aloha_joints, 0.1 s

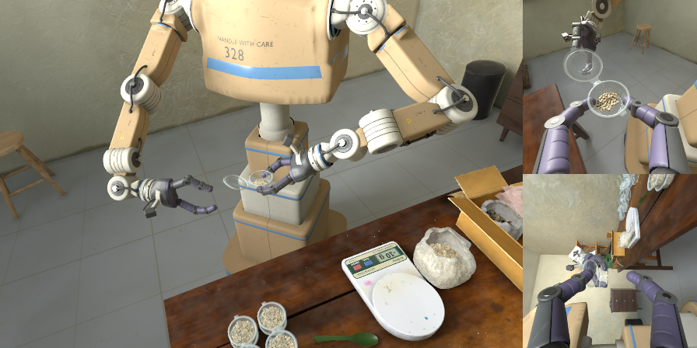R joints 62 4 -95 22 -21 81 -142, 443 7 892, -20 98 -5, 1 -5 -100, 50, tips 0 -33 146, 0 33 147. L joints 26 50 -37 117 -51 1 138, 349 117 901, 19 -84 -51, -97 -22 0, 40, tips 0 27 146, 0 -29 146. Torso joints 497. Camera 897 425 1458, -66 -38 -65, -42 90 -10
[0.451, 0.881, -0.648, 2.040, -0.896, 0.021, 2.414, 0.31, 0.000, 0.027, 0.146, 0.000, -0.029, 0.146, 1.076, 0.072, -1.661, 0.378, -0.374, 1.406, -2.476, 0.39, 0.000, -0.033, 0.146, 0.000, 0.033, 0.147, 0.497]

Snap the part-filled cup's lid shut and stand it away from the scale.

[0.451, 0.881, -0.648, 2.039, -0.895, 0.021, 2.414, 0.20, 0.000, 0.018, 0.143, 0.000, -0.015, 0.143, 1.076, 0.073, -1.661, 0.379, -0.374, 1.405, -2.476, 0.40, 0.000, -0.034, 0.146, 0.000, 0.033, 0.147, 0.497]
